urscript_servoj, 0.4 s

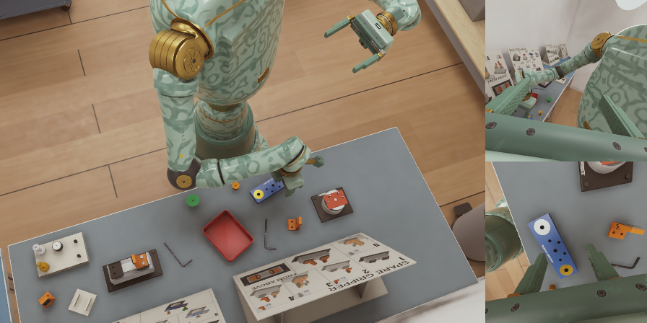R joints 24 33 -42 110 83 -127 -145, 366 -201 962, 2 -1 -100, 84 -55 3, 62. L joints 39 40 -32 114 -71 84 -78, 326 65 1300, -37 -93 -7, -93 36 9, 110. Torso joints 496. Base. Camera 487 -726 2288, -18 35 -92, 82 56 5
servoj([0.4125, 0.5805, -0.7375, 1.9268, 1.4549, -2.2124, -2.5289]) # right
rq_move(111) # right
servoj([0.6830, 0.6914, -0.5645, 1.9880, -1.2446, 1.4624, -1.3548]) # left
rq_move(0) # left
set_torso([0.496])
set_base([0.000, 0.000, 0.0000])

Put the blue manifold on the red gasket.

servoj([0.3169, 0.6048, -0.7484, 1.9609, 1.3754, -2.1232, -2.7711]) # right
servoj([0.6842, 0.6912, -0.5643, 1.9884, -1.2446, 1.4622, -1.3530]) # left
set_base([0.000, 0.000, -0.0001])
